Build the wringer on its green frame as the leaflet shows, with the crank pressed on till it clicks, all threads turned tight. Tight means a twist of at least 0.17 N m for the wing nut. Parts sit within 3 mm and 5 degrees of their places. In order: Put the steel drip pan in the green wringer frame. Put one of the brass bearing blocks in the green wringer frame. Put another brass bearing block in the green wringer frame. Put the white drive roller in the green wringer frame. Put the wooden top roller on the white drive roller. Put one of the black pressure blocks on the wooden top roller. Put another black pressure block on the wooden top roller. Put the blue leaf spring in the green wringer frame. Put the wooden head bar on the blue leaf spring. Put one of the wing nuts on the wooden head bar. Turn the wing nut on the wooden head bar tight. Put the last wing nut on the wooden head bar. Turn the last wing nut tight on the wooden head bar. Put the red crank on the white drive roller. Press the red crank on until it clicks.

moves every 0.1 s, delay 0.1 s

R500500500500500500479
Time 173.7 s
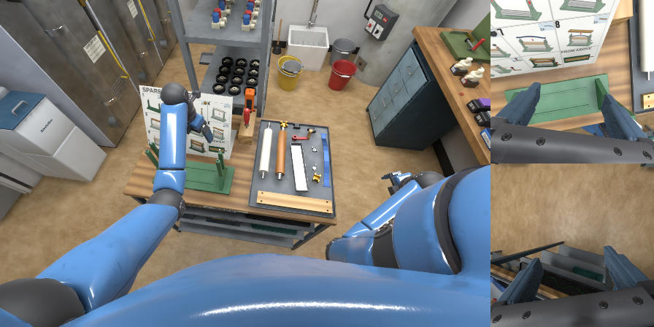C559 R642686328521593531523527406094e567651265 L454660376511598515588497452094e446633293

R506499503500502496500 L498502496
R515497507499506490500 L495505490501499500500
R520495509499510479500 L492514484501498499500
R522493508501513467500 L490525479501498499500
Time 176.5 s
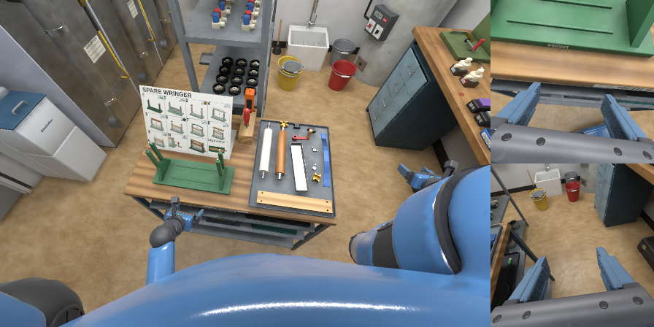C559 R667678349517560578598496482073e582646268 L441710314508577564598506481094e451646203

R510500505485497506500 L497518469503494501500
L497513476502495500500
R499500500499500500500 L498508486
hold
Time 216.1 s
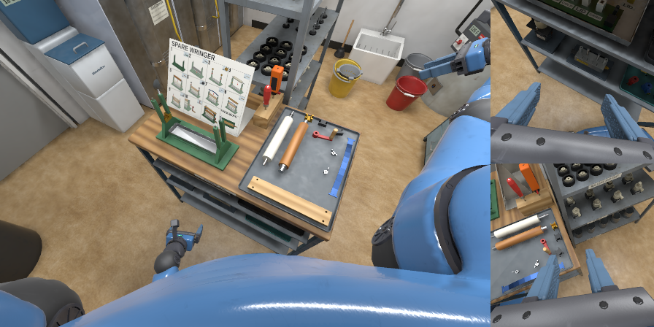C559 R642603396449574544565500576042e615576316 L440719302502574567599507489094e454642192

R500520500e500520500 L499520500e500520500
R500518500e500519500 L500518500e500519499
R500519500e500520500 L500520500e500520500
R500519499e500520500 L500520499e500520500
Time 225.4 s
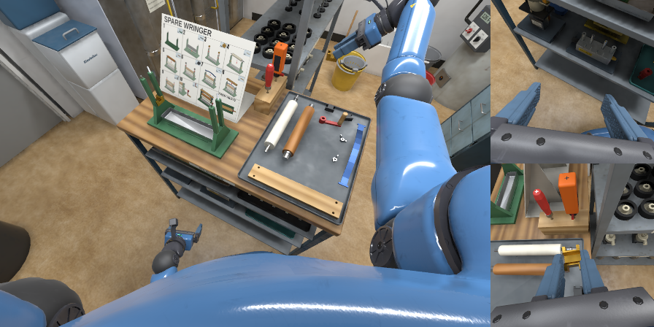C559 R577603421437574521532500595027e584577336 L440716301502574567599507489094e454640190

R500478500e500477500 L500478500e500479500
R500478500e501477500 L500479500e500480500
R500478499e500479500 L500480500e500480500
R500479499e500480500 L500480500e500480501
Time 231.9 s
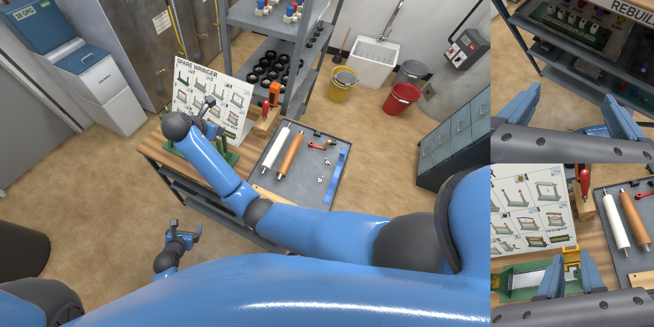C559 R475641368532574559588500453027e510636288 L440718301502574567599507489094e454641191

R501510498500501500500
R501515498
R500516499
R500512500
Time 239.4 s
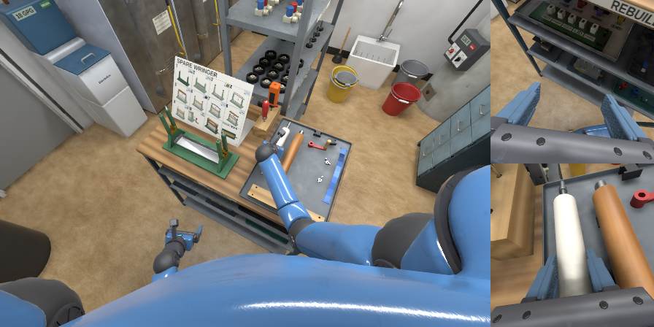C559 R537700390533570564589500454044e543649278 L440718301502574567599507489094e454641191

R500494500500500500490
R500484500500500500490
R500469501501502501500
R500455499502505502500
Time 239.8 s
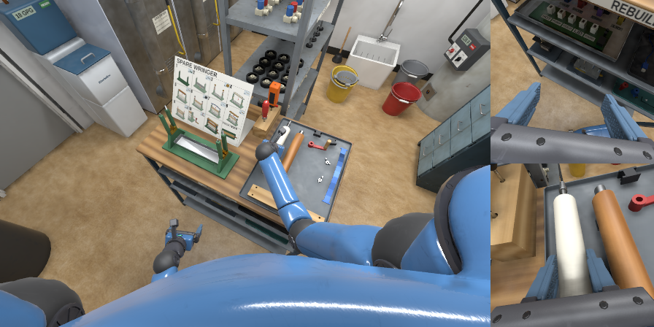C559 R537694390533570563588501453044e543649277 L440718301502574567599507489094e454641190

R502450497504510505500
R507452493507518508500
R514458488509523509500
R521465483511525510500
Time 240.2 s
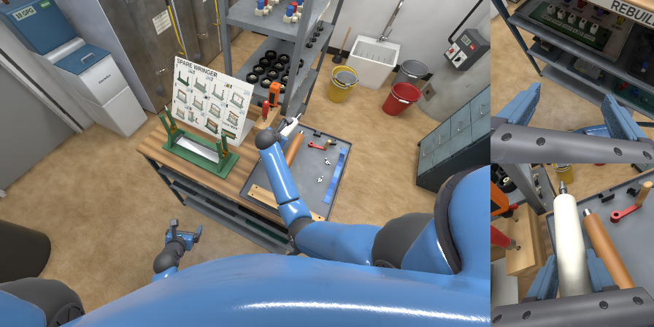C559 R540674387541569560573514434044e542649278 L440718301502574567599507489094e454641191

R527471478512525509500
R529474476512525508500
R529475475513525507500
R529475475514525505500
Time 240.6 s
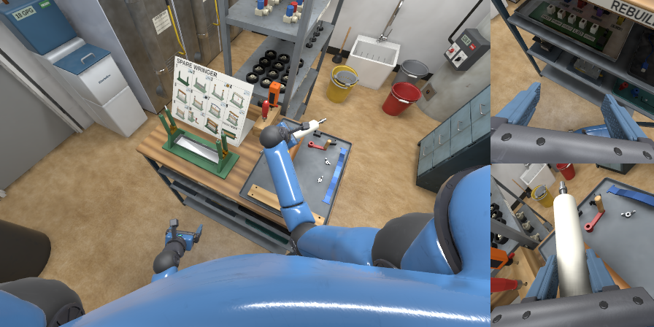C559 R552663377553565554541536416044e544650273 L440718301502574567599507489094e454641191

R529475475514525504500
R530475474514526503500
R530475474515526501500
R529474474515525500500
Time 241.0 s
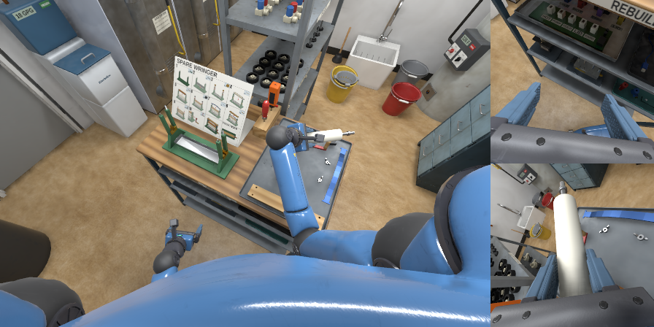C559 R565653366569558543505555417044e545651271 L440718301502574567599507489094e454641191

R530473473514524499500
R531472471513522498500
R529474473510517497500
R525478477505509498500
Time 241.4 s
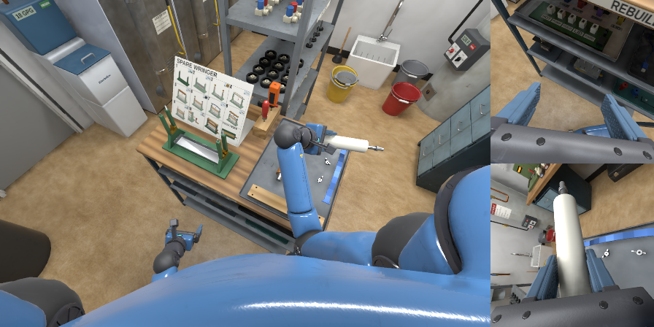C559 R578642354582550529482569430044e547651270 L440718301502574567599507489094e454641191

R517484484502504499500
R507491493
hold
hold
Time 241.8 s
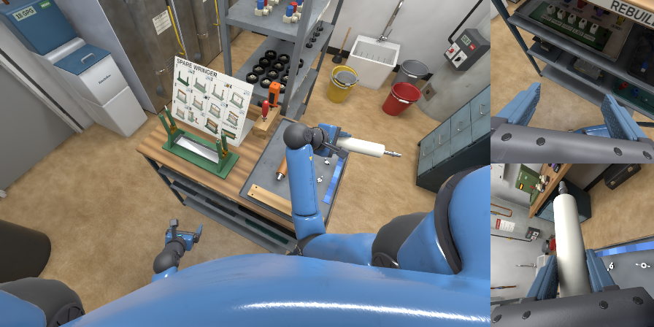C559 R583638351583549527480570432044e547652269 L440718301502574567599507489094e454641191

R499499500
hold
hold
R500499498501500499500
hold
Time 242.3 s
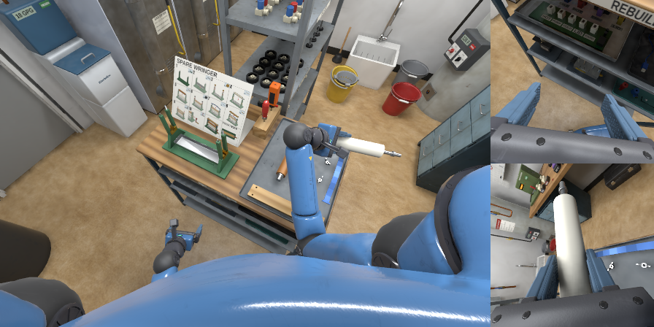C559 R583638351583549527480570432044e547652268 L440718301502574567599507489094e454641191

hold
hold
B501502500
B503506499
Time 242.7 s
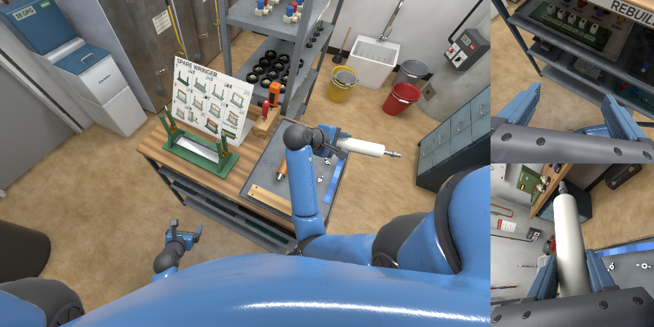C559 R583638350583549527480571432044e547652268 L439718301502574567599507489094e454641191

B506511498
B509517496
B512523495
B515529494
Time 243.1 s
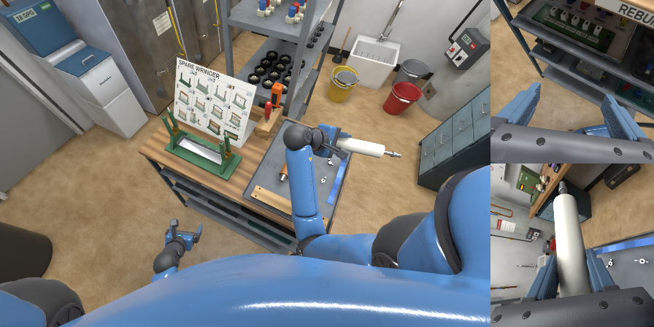C559 R583639350583549527480571432044e548652268 L439717302502574567599508489094e454641191

B518533493
B520538492
B522542491
B524547490
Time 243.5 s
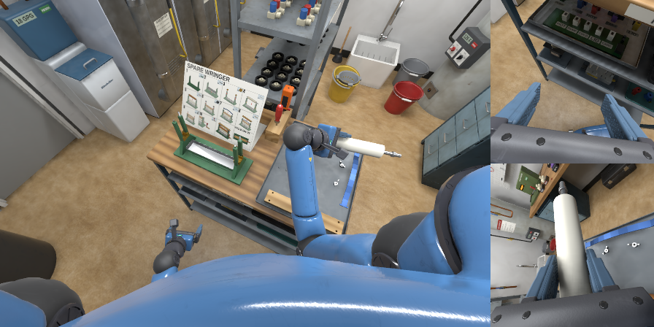C559 R583639350583549527480571432044e547652268 L439717301502574567599507489094e453641191

B527550490
B529554489
B530556488
B531559488
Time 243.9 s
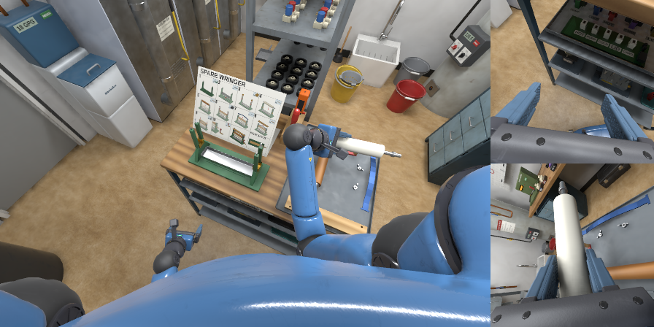C559 R583638350583549527480571432044e550652267 L439717301502574567599507489094e457641190

B532560488
B533561487
B534562487
B534563487
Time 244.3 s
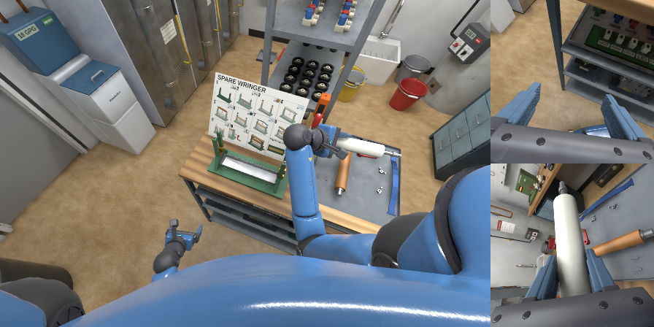C559 R583638350583549527481571432044e551652267 L440718301502574567599507489094e458641190

B533562487
B532561487
B532560487
B531558488
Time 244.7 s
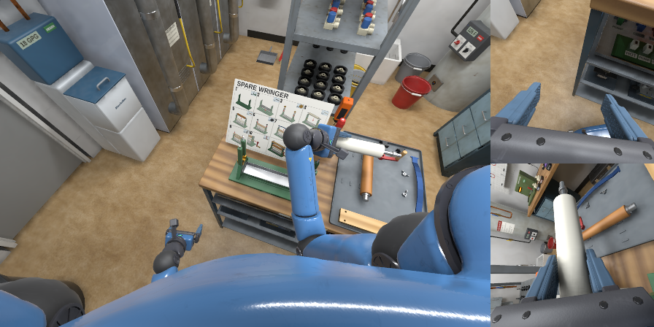C559 R583638350583549527481571432044e551652267 L440718301502574567599507489094e458641189

B529555488
B527552489
B526549490
B524545491
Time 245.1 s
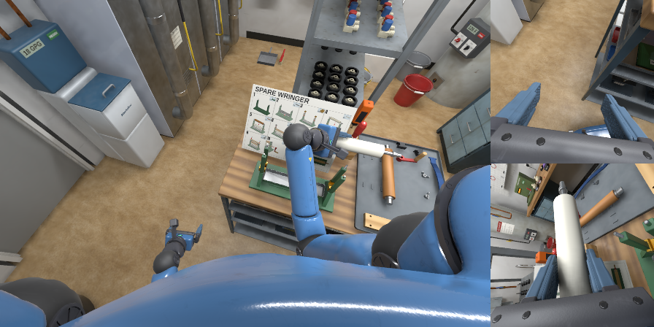C559 R583638350583549527481571432044e551652267 L440718301502574567599507489094e457641189

B522540491
B519536492
B516531494
B514526495
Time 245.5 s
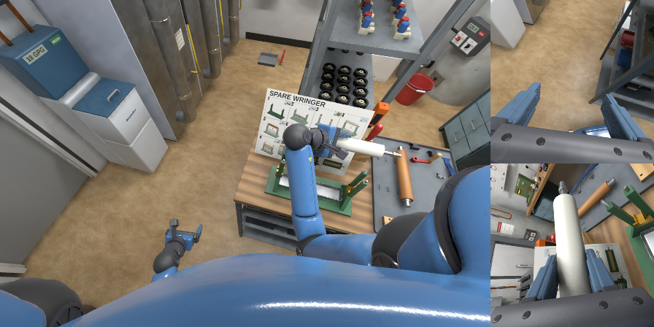C559 R583638350583548527481571432044e550652267 L440718301502574567599507489094e457641190

B511521496
B508515497
B504509498
hold
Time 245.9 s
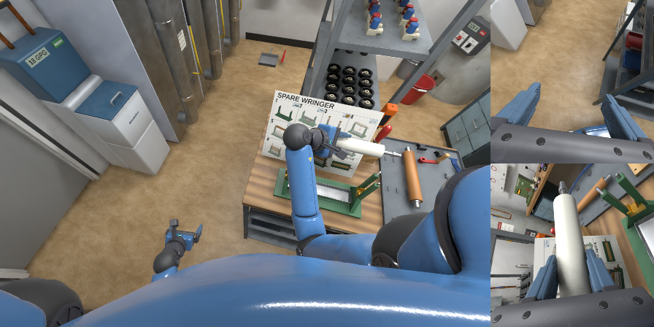C559 R583638350583548527481571432044e549652267 L440718301502574567599507489094e455641190

hold
hold
hold
hold
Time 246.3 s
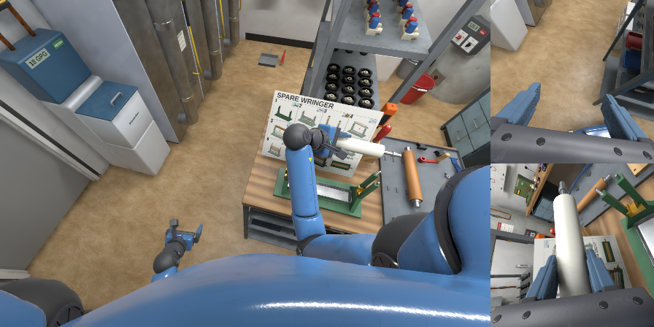C559 R583639350583549527480571432044e547652268 L439717301502574567599508489094e453641191

hold
hold
hold
hold
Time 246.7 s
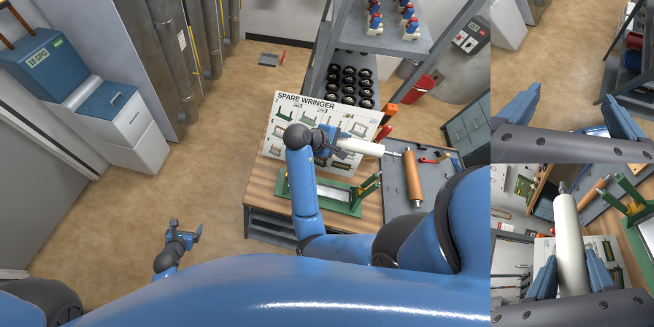C559 R583638350583549527481571432044e548652267 L440718301502574567599507489094e454641191

hold
R497498490
R494498479
R492499468
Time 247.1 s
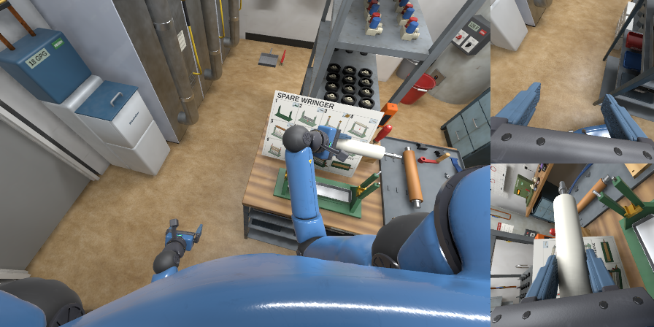C559 R582638346583549527481571432044e548652264 L440718301502574567599507489094e454641190

R491502462500500500500
R493518470
R496536483
R499546493
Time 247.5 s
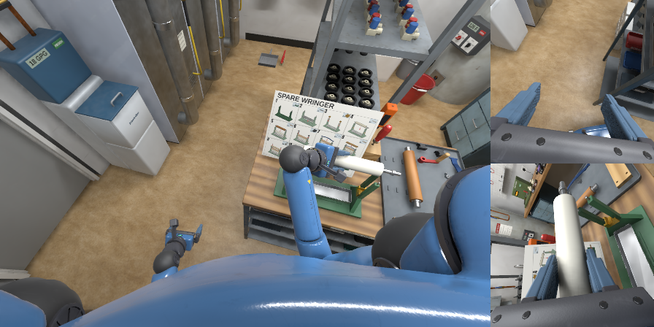C559 R579647334583549527481571432044e552653250 L440718302502574567599507489094e454641191

R500547499500499500500
R499542500
R499535499
R499525499
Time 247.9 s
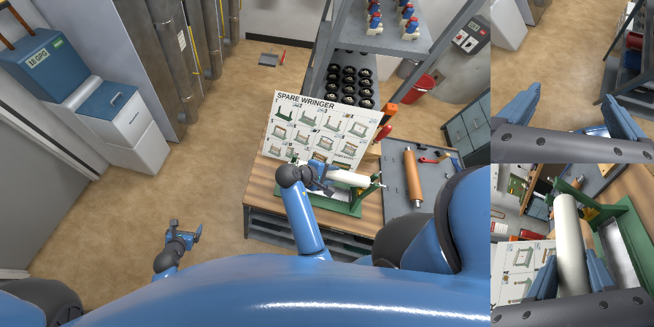C559 R579666333583549528481571432044e554652242 L440718301502574567599507489094e454641191

R499516499
R499508499
hold
R499498500
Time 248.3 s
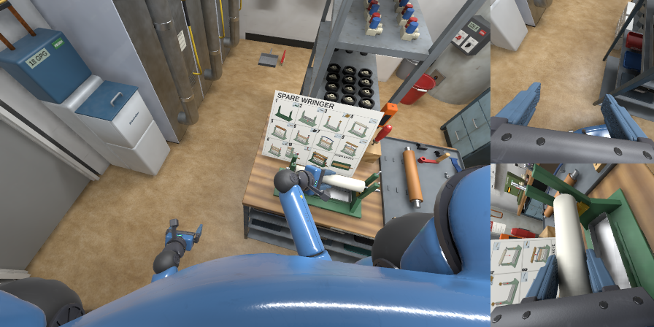C559 R579672333583549528481571432044e554652241 L440718301502574567599507489094e454641191

hold
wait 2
R499497500
hold
hold
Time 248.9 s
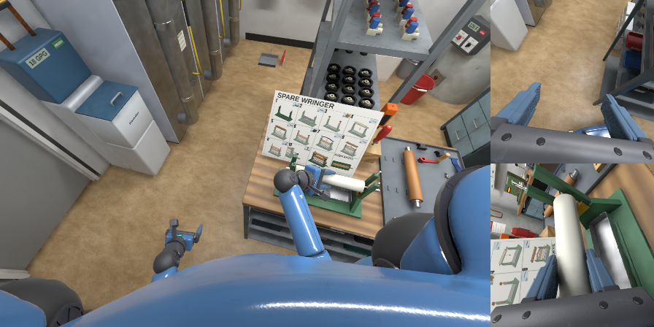C559 R579671334582549528481571432044e554652241 L440718301502574567599507489094e454641191

hold
R501499500
R501501499
R501503499
R500504499
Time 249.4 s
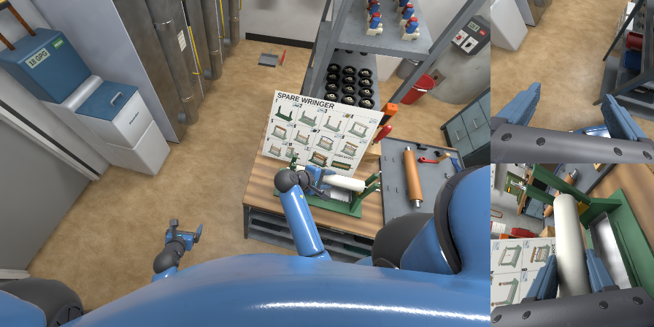C559 R579672334582549528481571432044e554652241 L440718301502574567599507489094e454641191

R500504499
R499505500
R499509500
R499512500
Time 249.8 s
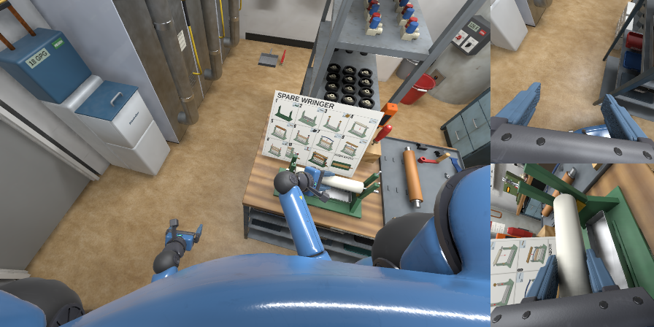C559 R579676334583549528481571432044e554652241 L440718301502574567599507489094e454641191

R500513499
R500511499
R499506499
hold
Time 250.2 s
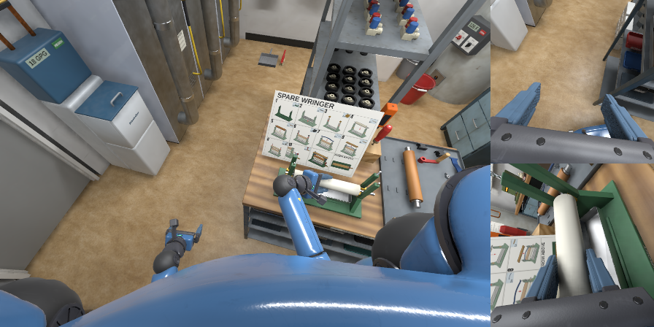C559 R579681334583549528481571432044e554652241 L440718301502574567599507489094e454641191

R499501499499500500500
hold
R500502499499500500516
hold
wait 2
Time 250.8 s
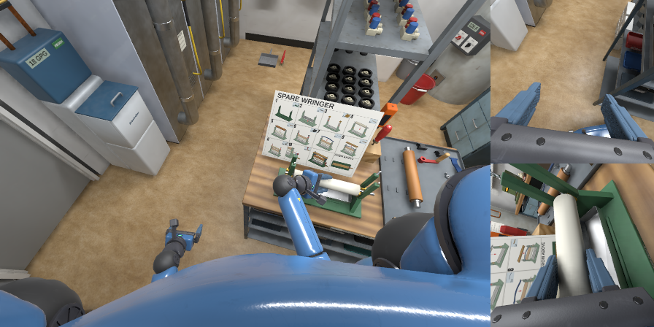C559 R580681334583549528481571432048e554652241 L440718302502574567599507489094e454641191

R500500500
hold
R500498499
R498492492
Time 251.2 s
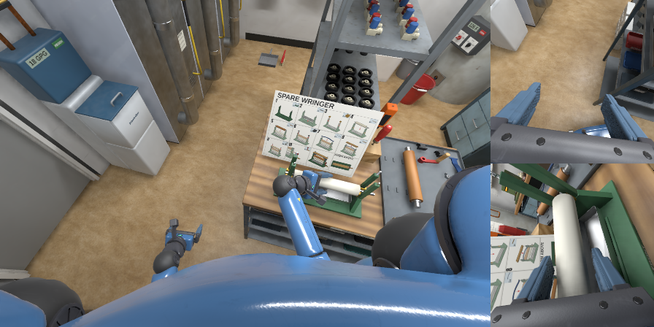C559 R580681333583549528481571432060e554652241 L440718301502574567599507489094e454641191

R495484484
R493476474
R494470470
R507462484
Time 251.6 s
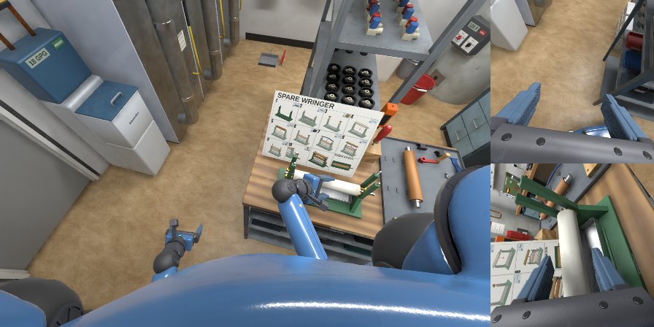C559 R577671323582549528481571432060e559650233 L440718301502574567599507489094e454641191

R522456504
R531457519
R535459528
R537461531
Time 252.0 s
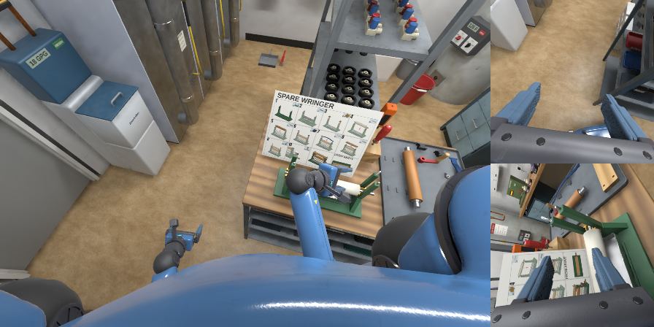C559 R587654328582550528481570432060e555651236 L440718302502574567599507489094e454641191

R538463532
R540466532
R543470530
R548475529
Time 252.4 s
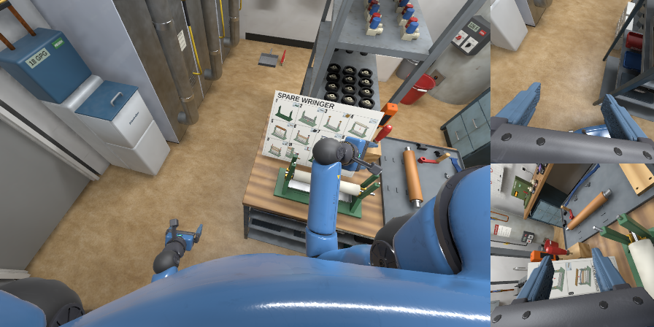C559 R604639342582550527481570432060e551653256 L440718301502574567599507489094e454641191

R549481527501500498500
R539486519503499487500
R525490511504497476500
R513492505504494472500
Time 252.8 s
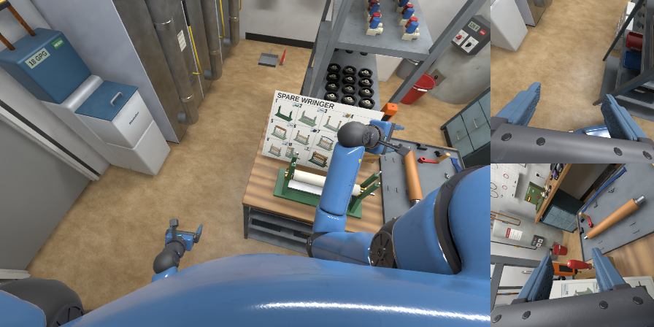C559 R623631351589533530495575434060e554652266 L439718301502574567599507489094e454641190

R507492504503491470500
R504493505501488470500
R503494506499485472500
R502496506497483474500
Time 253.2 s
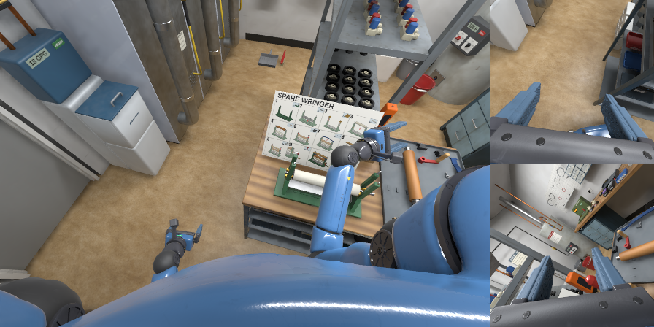C559 R627627354588492546538569438060e551653253 L440718302502574567599507489094e454641191

R502498507494482476500
R501499507491479479500
R500499506490478483500
R499499504492483489500
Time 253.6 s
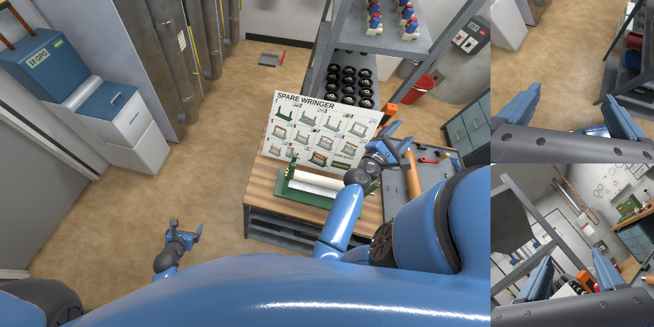C559 R627627356568475569571547447060e548653248 L440718301502574567599507489094e454641191

R499501503494490495500
R500503503495494498500
R501502502496494499500
R501500502496494499500
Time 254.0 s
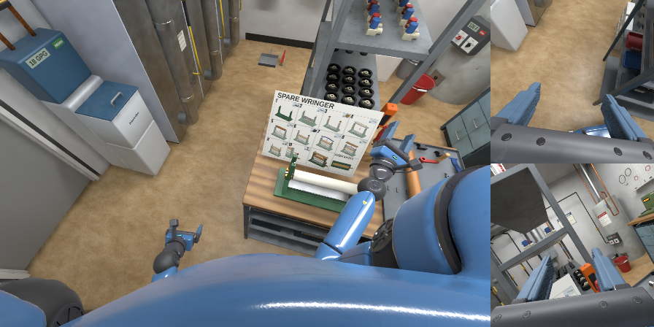C559 R627628357554476580582536456060e546653248 L440718301502574567599507489094e454641191

R500499501496494498500
R500499501496494497500
R500500501496494497500
R500502503489490495500
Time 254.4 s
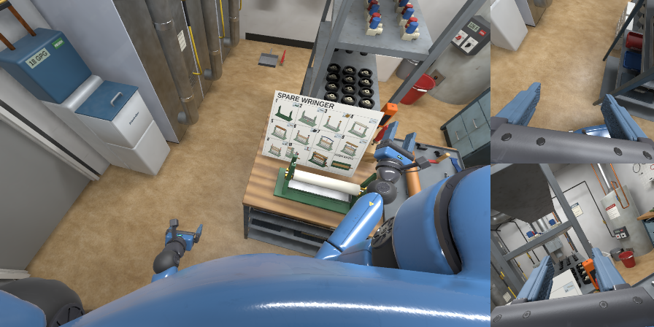C559 R627628358545480587587530462060e547653249 L440718302502574567599507489094e454641191

R501505504480485493500
R503507503475485494500
R503509502472488495500
R503510501470491497500
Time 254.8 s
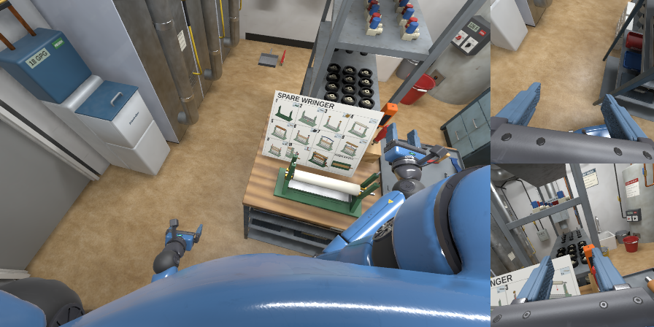C559 R628630359526505596596512473060e552653254 L440718301502574567599507489094e454641191

R503510499469494500500
R504509498469497502500
R506510497470499503500
R515513497473501504500
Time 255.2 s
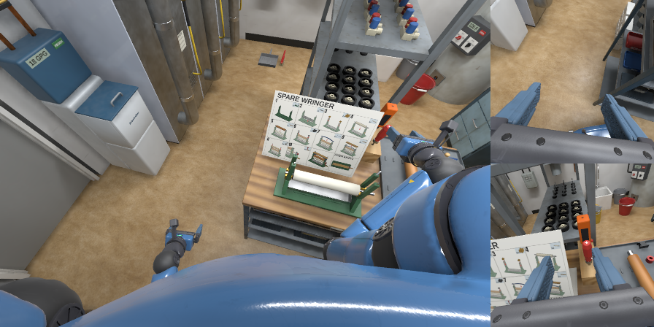C559 R630635358519553583597500478060e569650268 L440718301502574567599507489094e454641191

R525517498478503505500
R536525498487503503500
R545532496
R547536494
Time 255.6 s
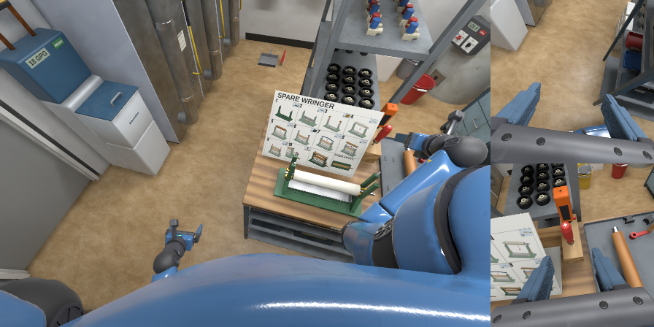C559 R643644358519570569597500474060e578646275 L440718301502574567599507489094e454641191

R547537493
R547538492501500500500
R546539490
R544541488
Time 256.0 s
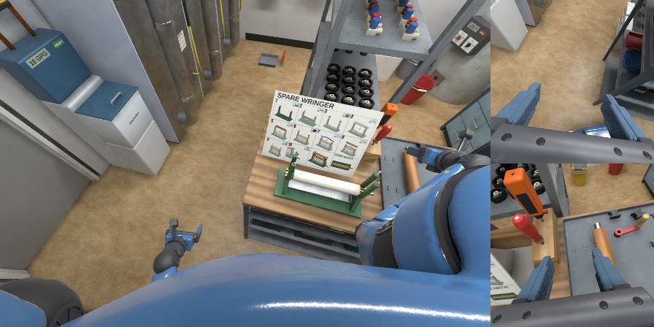C559 R666662354518570569597501475060e589642275 L440718301502574567599507489094e454641191

R541542487
R534543491
R525543496
R515536500
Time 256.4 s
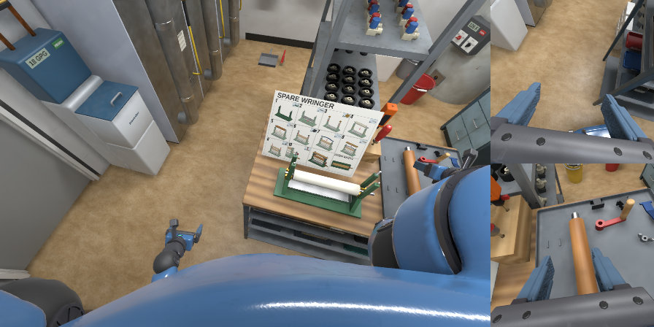C559 R681681351518570570597501475060e599636276 L440718302502574567599507489094e454641191

R508528503
R503516503
hold
hold
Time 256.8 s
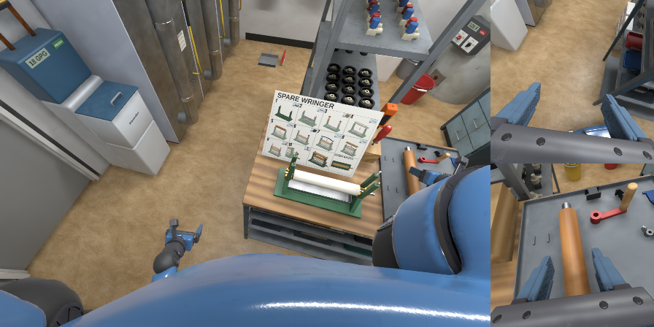C559 R684689351518569570597500474060e602633277 L440718301502574567599507489094e454641191

hold
hold
hold
R500501501
hold
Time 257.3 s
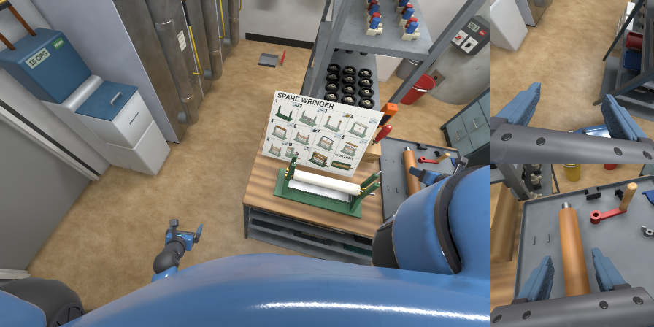C559 R683689351519569570597500474060e602634277 L440718301502574567599507489094e454641191

hold
R500500500
hold
R500501500
R500507501
R499514503
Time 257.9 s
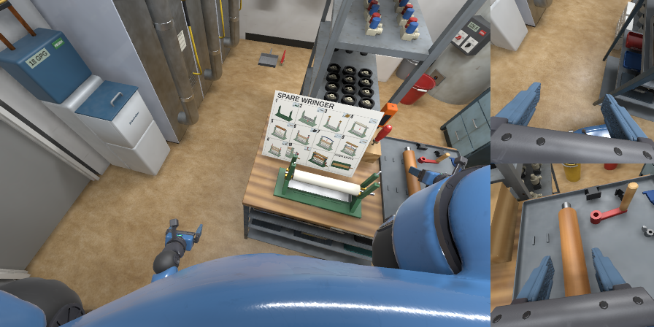C559 R684690352519569570597500474060e602633278 L440718301502574567599507489094e454641191

R500518505
R502519506
R502517505499500500500
R501512503
